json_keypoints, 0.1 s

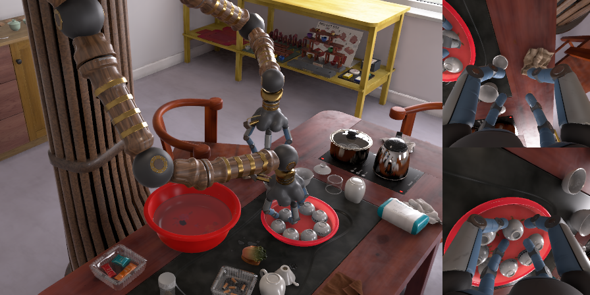R 629 44 31, -1 32 -95, 70 67 22, 54, tips 0 -37 179, 37 0 179, 0 36 179, -38 0 179. L 488 227 133, 0 0 -100, -95 -30 0, 72, tips 0 46 179, 46 0 179, 0 -46 179, -45 0 179. Base. Camera 966 -1289 1108, -34 78 -52, 91 41 2
{"right": {"points": [629.9, 5.1, 144.8, 603.1, 18.6, 22.8, 655.2, 68.6, 39.4], "thumb": [0.0, -37.3, 179.5], "index": [36.6, 0.2, 178.9], "middle": [0.4, 36.3, 179.2], "ring": [-37.6, -0.1, 179.4]}, "left": {"points": [487.8, 227.4, 252.6, 444.1, 213.4, 132.6, 531.7, 240.9, 132.6], "thumb": [0.0, 45.7, 178.8], "index": [45.8, -0.3, 179.1], "middle": [0.4, -45.7, 179.4], "ring": [-45.5, -0.3, 179.1]}, "base": [0.0, 0.0, 0.000]}

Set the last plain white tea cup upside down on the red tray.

{"right": {"points": [630.2, -0.1, 143.5, 603.5, 26.9, 23.8, 655.8, 74.9, 46.1], "thumb": [0.0, -37.1, 179.5], "index": [37.3, 0.2, 178.8], "middle": [0.4, 36.5, 179.2], "ring": [-38.2, -0.1, 179.4]}, "left": {"points": [488.1, 227.9, 252.4, 444.3, 213.9, 132.4, 532.0, 241.4, 132.4], "thumb": [0.0, 46.5, 178.8], "index": [45.8, -0.4, 179.1], "middle": [0.4, -45.8, 179.3], "ring": [-45.4, -0.4, 179.0]}, "base": [-0.2, 0.1, 0.000]}
